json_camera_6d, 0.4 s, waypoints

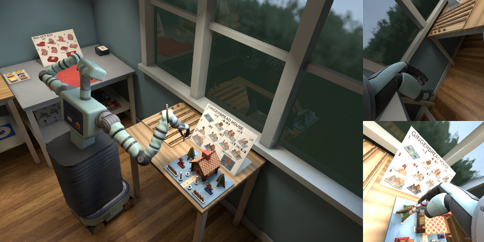R 15 88 1610, 0 76 65, 98 -12 15, 5, tips 12 33 104, 17 52 106, 3 49 106. L -690 -336 2038, -6 77 64, -94 18 -30, 22, tips 12 -22 105, 18 -57 105, 4 -57 105. Base. Camera 1297, 5 -77 -64
{"right": {"position": [0.015, 0.088, 1.610], "rotation": [-0.189, -0.638, 0.747, 0.982, -0.122, 0.145], "gripper": 0.005, "thumb": [0.012, 0.033, 0.104], "index": [0.017, 0.052, 0.106], "middle": [0.003, 0.049, 0.106]}, "left": {"position": [-0.690, -0.336, 2.038], "rotation": [0.340, 0.614, -0.712, -0.939, 0.177, -0.295], "gripper": 0.022, "thumb": [0.012, -0.022, 0.105], "index": [0.018, -0.057, 0.105], "middle": [0.004, -0.057, 0.105]}, "base": [0.000, 0.000, 0.000]}

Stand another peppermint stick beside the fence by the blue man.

{"right": {"position": [0.036, 0.199, 1.515], "rotation": [-0.176, -0.629, 0.758, 0.984, -0.119, 0.130], "gripper": 0.000, "thumb": [0.013, 0.041, 0.102], "index": [0.017, 0.048, 0.105], "middle": [0.003, 0.045, 0.104]}, "left": {"position": [-0.690, -0.336, 2.038], "rotation": [0.340, 0.615, -0.712, -0.939, 0.176, -0.296], "gripper": 0.022, "thumb": [0.013, -0.022, 0.104], "index": [0.018, -0.057, 0.105], "middle": [0.004, -0.057, 0.105]}, "base": [0.000, 0.000, 0.000]}
